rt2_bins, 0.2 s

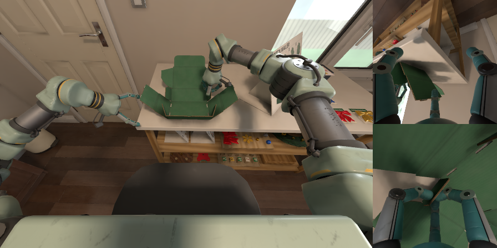R 660 -123 59, 14 1 -99, -23 97 -2, 1, tips 0 -12 131, 6 4 131, -5 3 132. L 513 263 62, 44 -38 -81, 13 92 -36, 136, tips 0 76 147, 66 -38 147, -66 -38 147. Base. Head 0 52. Camera 101 2 490, 62 0 -79, 0 -100 0

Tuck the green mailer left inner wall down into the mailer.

0 127 128 128 127 127 127 254 128 128 128 128 128 128 128 128 128 128 128 128 128 128 128 11 128 128 128 128 128 128 128 128 128 128 128 128 128 128
